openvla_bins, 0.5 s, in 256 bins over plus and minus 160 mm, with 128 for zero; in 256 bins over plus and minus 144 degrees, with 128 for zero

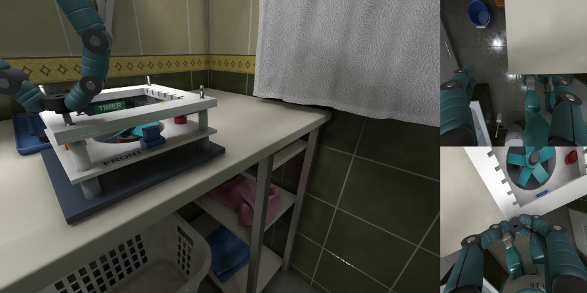R -143 -46 172, 0 87 50, 94 -18 30, 15, tips 0 -16 145, 12 16 146, -12 16 146. L -394 12 -40, 0 90 44, 76 -29 58, 126, tips 0 75 145, 12 -74 147, -12 -74 147. Base. Head -40 26. Camera 897, 0 -90 -44

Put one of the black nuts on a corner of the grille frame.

127 134 132 128 143 135 1 128 128 128 128 128 128 128 128 128 128 128 128 128 128 128 255 128 128 128 128 128 128 128 128 128 128 128 128 128 128
